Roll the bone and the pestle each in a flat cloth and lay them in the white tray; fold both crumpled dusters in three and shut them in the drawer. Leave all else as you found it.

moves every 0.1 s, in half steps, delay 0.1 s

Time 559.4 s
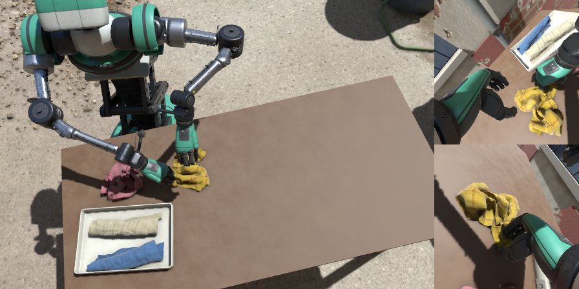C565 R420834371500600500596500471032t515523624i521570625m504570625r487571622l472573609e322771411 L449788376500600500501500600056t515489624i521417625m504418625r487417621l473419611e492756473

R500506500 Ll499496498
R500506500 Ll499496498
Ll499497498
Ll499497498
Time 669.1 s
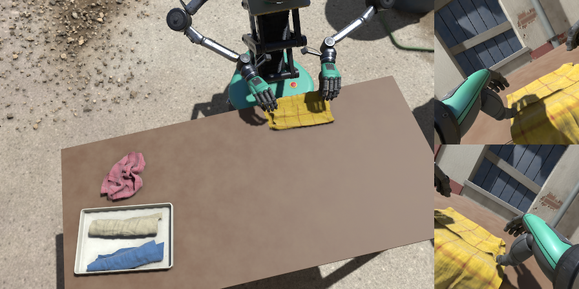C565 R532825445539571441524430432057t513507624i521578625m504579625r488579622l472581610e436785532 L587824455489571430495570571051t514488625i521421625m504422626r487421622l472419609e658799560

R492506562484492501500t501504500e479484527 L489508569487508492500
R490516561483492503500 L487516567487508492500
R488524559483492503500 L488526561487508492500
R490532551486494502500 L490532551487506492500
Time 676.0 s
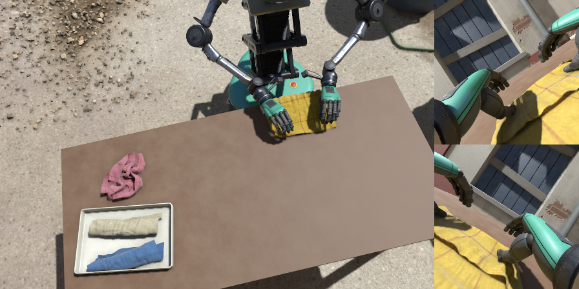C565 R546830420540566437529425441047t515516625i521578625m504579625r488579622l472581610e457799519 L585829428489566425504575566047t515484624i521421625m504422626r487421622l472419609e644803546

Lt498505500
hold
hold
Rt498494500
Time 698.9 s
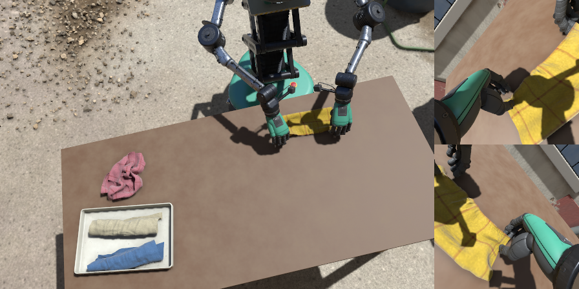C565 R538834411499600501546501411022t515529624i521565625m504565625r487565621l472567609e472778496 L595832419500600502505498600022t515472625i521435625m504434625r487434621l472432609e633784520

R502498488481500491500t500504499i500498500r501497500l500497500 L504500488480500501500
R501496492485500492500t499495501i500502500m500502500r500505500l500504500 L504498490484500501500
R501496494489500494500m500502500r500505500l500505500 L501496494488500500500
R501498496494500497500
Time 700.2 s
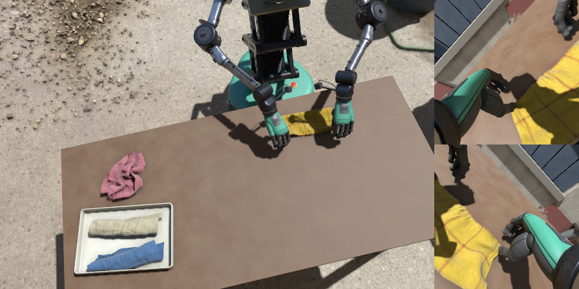C565 R539830407507599486545484412031t514524624i521570625m504570625r487570621l472572609e468779499 L596829416499599484505516599035t515479625i521428625m504428625r487428621l472425609e637786523

R490454511 L524452524492500501500
R490446515500504500500 L534450538490500500500
R485444520 L543442546488500500500
R484442524502504500500 L549442550486500502500e570486554
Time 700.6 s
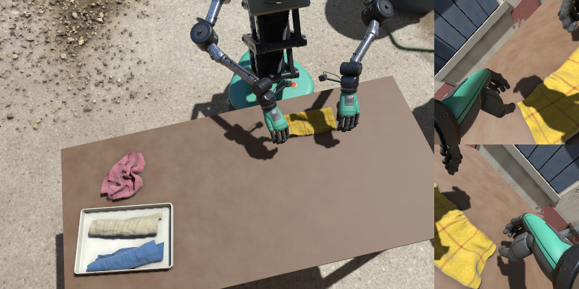C565 R537822409507599486543484411031t514524624i521571625m504570625r487571621l472573609e465776499 L600820420499598479504521598036t515479625i521428625m504428625r487427621l472425609e644785527

R480440523502506500500 L550440553486500502500
R482440523e473472506 L550440555486500502500
R482440523502504500500 L550438553486500502500
R482442523502504500500 L550440553486500502500
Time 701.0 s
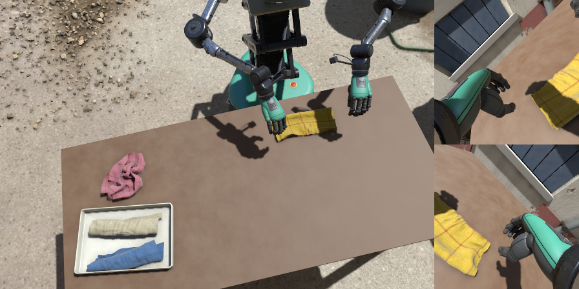C565 R534810414506599486541484410031t514524624i521571625m504570625r487571621l472573609e459772500 L610808430499595469504531595036t515479625i521428625m504428625r487427621l472425609e658782539

R482448521502504500500 L545446548488500500500
R487454518502504500500 L536454540488500500500
R490468511 L526468527492500501500
R495482507500502502500 L517480517
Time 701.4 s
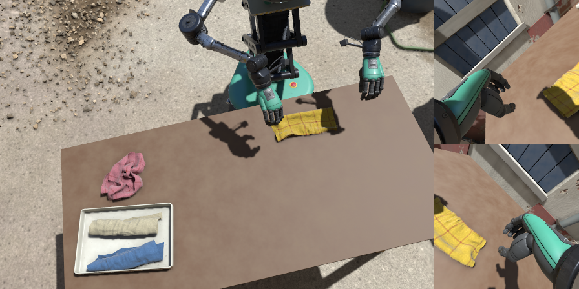C565 R531799418506599487538485409031t514524624i521571625m504570625r487571621l472573609e455768502 L619797439499591460504540591036t515479625i521428625m504428625r487427621l472425609e667777551

R495492503
L502498502500500500500
hold
hold
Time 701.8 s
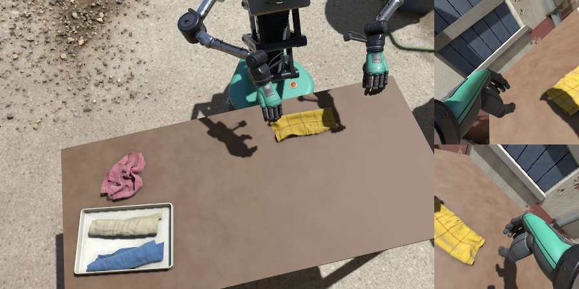C565 R530797419505599486537486408031t514524624i521571625m504570625r487571621l472573609e454767502 L621794441498591458504542591036t515479625i521428625m504428625r487427621l472425609e669775554

hold
B500499500
B500495500
R500498500 B501489500
B501482501
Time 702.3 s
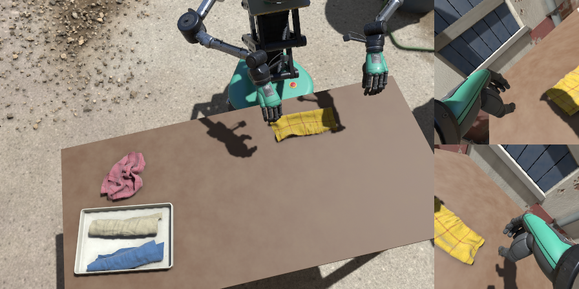C565 R529797419504599486537486408031t514524624i521571625m504570625r487571621l472573609e454767502 L620794441498591458504542591036t515479625i521428625m504428625r487427621l472425609e668775554

B501476501
B501471501
B502465501
B502460502
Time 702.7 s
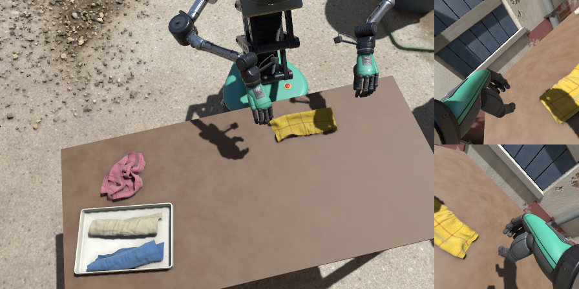C565 R519797416505599486538486408031t514524624i521571625m504570625r487571621l472573609e445767500 L610794439498591458504542591036t515479625i521428625m504428625r487427621l472425609e660776553

B502455502
B502450502
B503445502
B503441502
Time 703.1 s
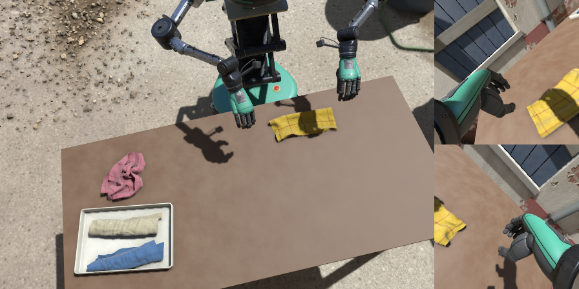C565 R502797412505599486538486409031t514524624i521571625m504570625r487571621l472573609e428767496 L593794435498591458503542591036t515479625i521428625m504428625r487427621l472425609e643776549

B503438502
B503435502
B503432503
B503429503
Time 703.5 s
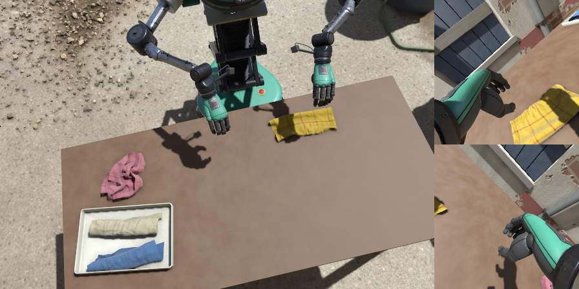C565 R478797407505599486539486409031t514524624i521571625m504570625r487571621l472573609e405767490 L569794430499591458503542591036t515479625i521428625m504428625r487427621l472425609e619776545

B504427503
B504426502
B504426503
B503426503
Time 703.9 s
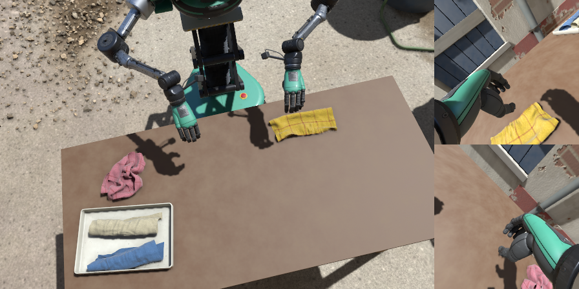C565 R450797400505599486539486409031t514524624i521571625m504570625r487571621l472573609e377767482 L541794424499591458502542591036t515479625i521428625m504428625r487427621l472425609e590775539

B504426503
B503426502
B503427503
B503429503
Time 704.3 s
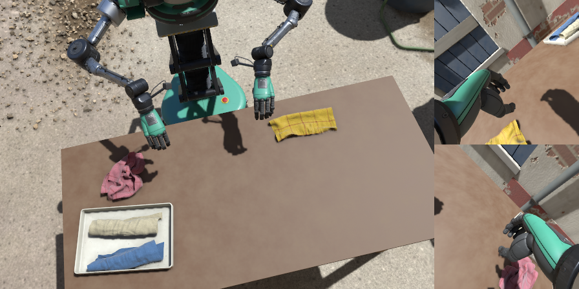C565 R423797393505599487540486409031t514524624i521571625m504570625r487571621l472573609e348767475 L513794418499591458501542591036t515479625i521428625m504428625r487427621l472425609e561775533

B504431503
B504434502
B503438502
B503442502
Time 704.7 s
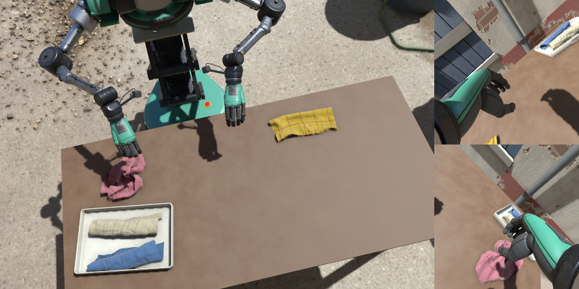C565 R397797386505599487541486410031t514524624i521571625m504570625r487571621l472573609e322767467 L487794412500591458500542591036t515479625i521428625m504428625r487427621l472425609e534776527

B502445502
B502449502
B502454502
B502460501
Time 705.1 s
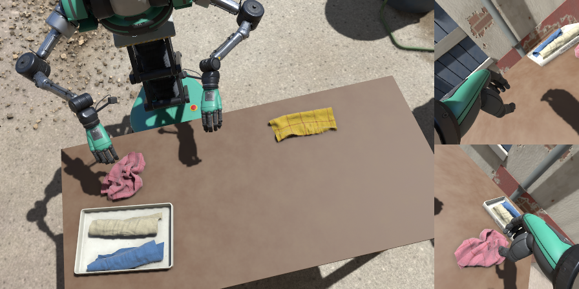C565 R377797381505599487541486410031t514524624i521571625m504570625r487571621l472573609e300767462 L467794407500591458500542591036t515479625i521428625m504428625r487427621l472425609e512776523

B502465501
B501470501
B501476501
B501482501
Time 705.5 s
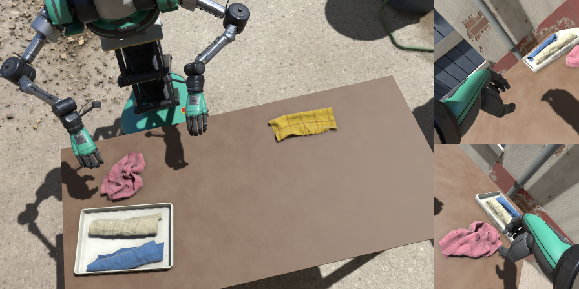C565 R364797377505599487542486410031t514524624i521571625m504570625r487571621l472573609e286767457 L454794404500591458500542591036t515479625i521428625m504428625r487427621l472425609e498776519

B501488500
hold
hold
R504498503500500500500
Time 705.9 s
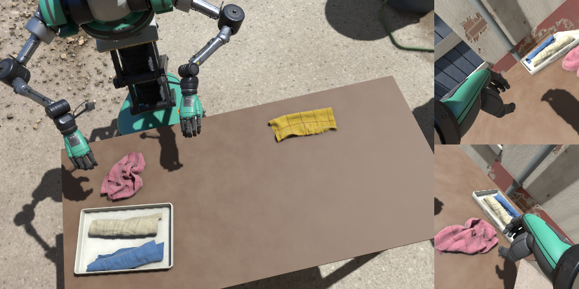C565 R360797376506599487541486410031t514524624i521571625m504570625r487571621l472573609e281767456 L450794403500591458500542591036t515479625i521428625m504428625r487427621l472425609e493776518

hold
R498500500
hold
hold
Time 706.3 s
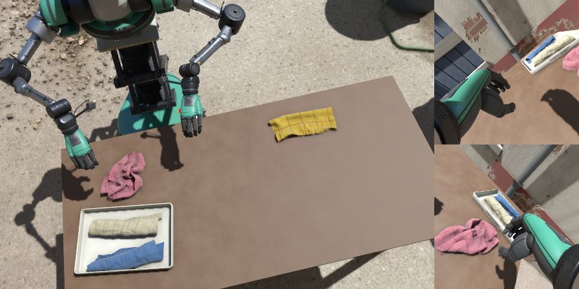C565 R360797376506599487542486410031t514524624i521571625m504570625r487571621l472573609e281767456 L450794403500591458500542591036t515479625i521428625m504428625r487427621l472425609e493775518

hold
hold
R498502500498498500500
R496508497496494497500
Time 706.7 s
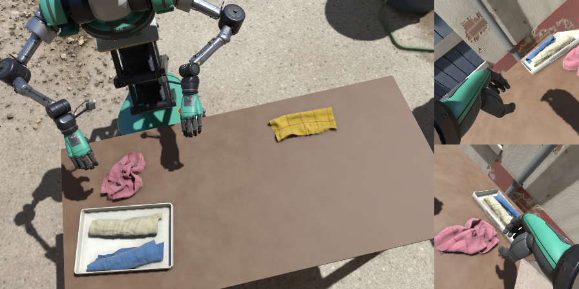C565 R360797376506599487542486410031t514524624i521571625m504570625r487571621l472573609e281767456 L450794403500591458500542591036t515479625i521428625m504428625r487427621l472425609e493776518

R495516493495488495500
R494524489493484492500
R493532486490478490500
R489538483488474487500
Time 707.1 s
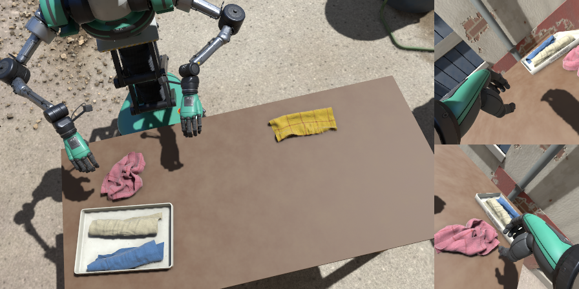C565 R359800374511598483549480415031t514524624i521571625m504570625r487571621l472573609e279769458 L450794403500591458500542591036t515479625i521428625m504428625r487427621l472425609e493776518

R489540483488472487500
R489540483489472485500
R489540483487472485500
R488542481486472487500
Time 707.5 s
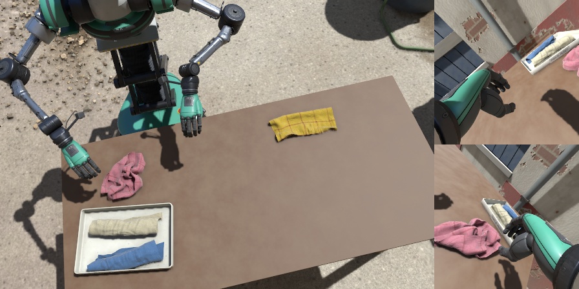C565 R358808371523595479562469428032t514524624i521571625m504570625r487571621l472573609e276772461 L450794403500591458500542591036t515479625i521428625m504428625r487427621l472425609e493775518

R488540481486472487500
R490540479486472487500
R488540479486472487500
R490540481486472487500
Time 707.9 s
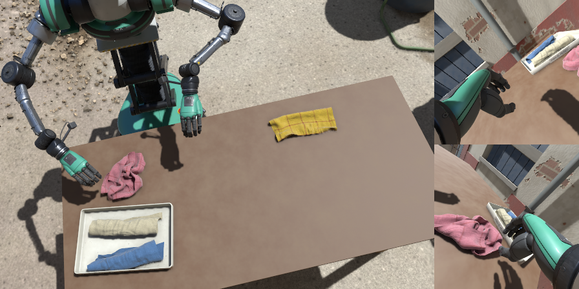C565 R356816367536590476571457444032t514524624i521571625m504570625r487571621l472573609e278779462 L450794403500591458500542591036t515479625i521428625m504428625r487427621l472425609e493775518

R491534484486476489500
R495528487488480489500
R496520491491486492500
R497512495495490495500
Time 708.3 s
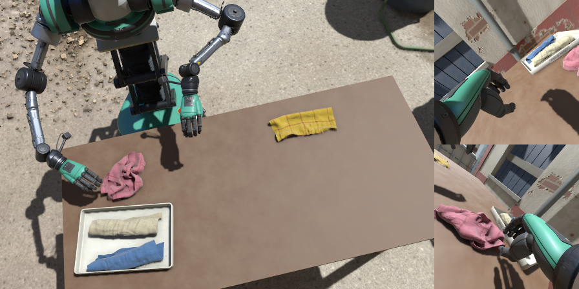C565 R355823363547585476574447459032t514524624i521571625m504570625r487571621l472573609e286787461 L450794403500591458500542591036t515479625i521428625m504428625r487427621l472425609e493775518

R498504498
R500500500
hold
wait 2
R502498502 L497502505498500500500t500504500i500496500m500496500r500496500l500496500
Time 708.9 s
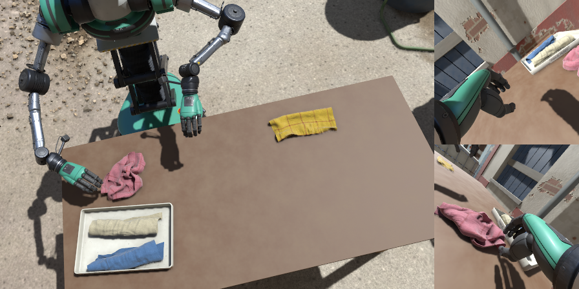C565 R354824363549584476575445462032t514524624i521571625m504570625r487571621l472573609e289788460 L450794403500591458500542591036t515479625i521428625m504428625r487427621l472425609e493776518

R507496504498500500500 L492506511
R514492509497502495500 L483512521494502501500
R520488512497504493500 L475516530489504502500
R525484518496506491500 L469522542487506501500
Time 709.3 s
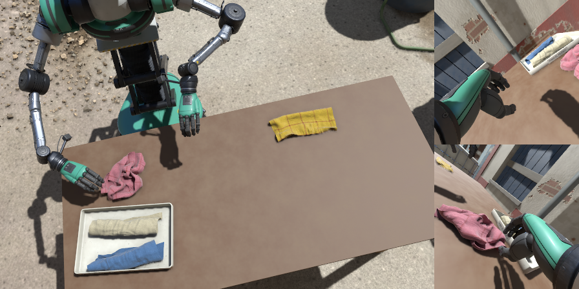C565 R356823364550582474573443463032t514524624i521571625m504570625r487571621l472573609e289789461 L448796405500589455500545589044t515482625i521424625m504424625r487423621l472421609e493776520

R530480521494506491500e482508517 L463526547485506501500
R534484524494506491500e482510517 L461530551485504501500
R538484524496504491500 L457530550485504501500
R544490524498504491500 L459532551485506501500
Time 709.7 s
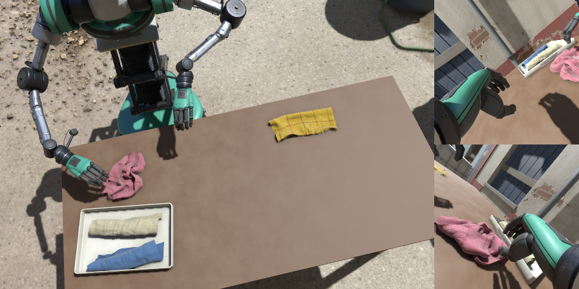C565 R363820368554578469568438462032t514524624i521571625m504570625r487571621l472573609e285791465 L441801415498584446503554584044t515483625i521424625m504424625r487423621l472421609e495778528

R552490525497504493500 L459530551483506503500
R561498529 L458534554483506503500
R565500530498500498500 L455534556484506501500
R566504528e512500492 L456532554484506501500e491520533
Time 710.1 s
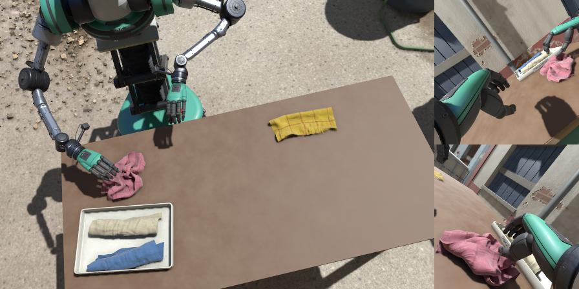C565 R374819373556576467565435461032t514524624i521571625m504570625r487571621l472573609e285793466 L432808425494578437505563577044t515483625i521424625m504424625r487423621l472421609e494782536

R562508527 L457530550485506501500
R549512521 L462528545485504501500
R536520516 L467526540487504501500
R520528510 L472522535489504502500
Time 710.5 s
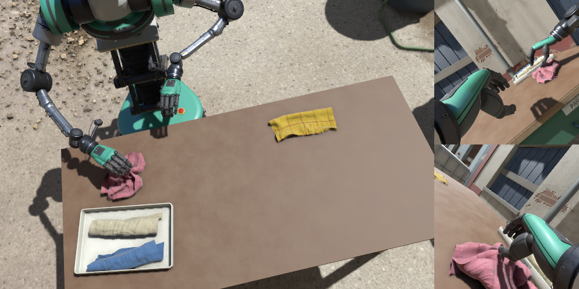C565 R385821378557575467565434462032t514524624i521571625m504570625r487571621l472573609e288794465 L423814434491570430508571570044t515483625i521424625m504424625r487423621l472421609e492786543

R511532506 L475518532490504500500
R505532503 L478516526492504500500
R504526503 L481514521494502501500
R504518503 L487510514496502499500
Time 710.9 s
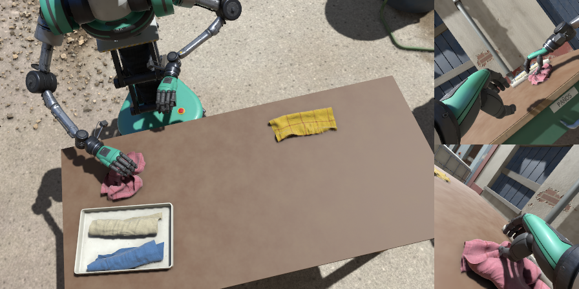C565 R388827379557575467565434462031t514524624i521571625m504570625r487571621l472573609e291797466 L418817440489566425509575565044t515483625i521424625m504424625r487423621l472421609e489790548

R502510500 L492506509
R502506500 L497502505498500500500
R500502500
hold
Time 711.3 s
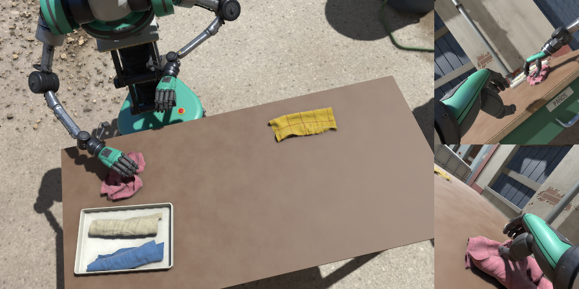C565 R388829379557575467565434462031t514524624i521571625m504570625r487571621l472573609e293799467 L417818442489564424509577564044t515483625i521424625m504424625r487423621l472421609e488791549

hold
R500502500
R500504500
R500506500
R500504500
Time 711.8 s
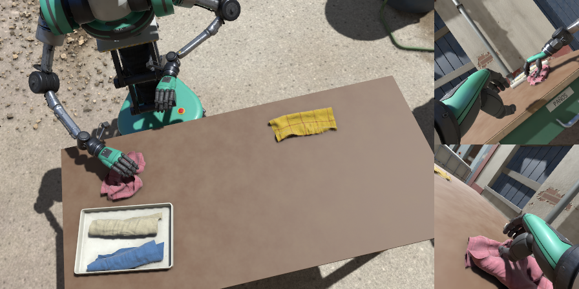C565 R388829379557575467565434462031t514524624i521571625m504570625r487571621l472573609e293799467 L417818442489564424509577564044t515483625i521424625m504424625r487423621l472421609e488792549

hold
R500502500
Rt501499500
R500502500
